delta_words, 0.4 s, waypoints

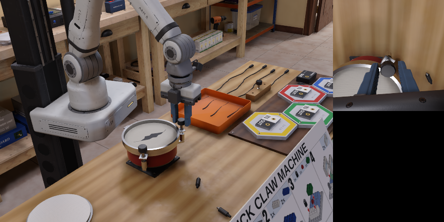R 17 550 942, 0 100 1, 83 1 -55, 32. Base. Camera 673, -3 48 88, 100 5 0

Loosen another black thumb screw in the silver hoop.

R up 1 away 1 cw 54 B500500500
